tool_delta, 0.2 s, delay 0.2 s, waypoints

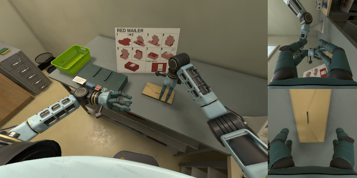R 200 536 373, 0 100 0, 42 0 91, 112, tips 19 -69 129, 19 69 130, -19 69 129, -19 -69 130. L -26 436 230, 98 0 -18, 0 100 0, 26, tips 18 21 131, 19 -21 131, -19 -21 131, -19 22 131. Base. Head 10 54. Camera 1395, 0 81 58, 100 0 0

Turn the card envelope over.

R504497539500500500500t500500500i500500500m500500500r500500500 L500500500499501501585t500545500i500455500m500456500r500545500 B500500500 E503500
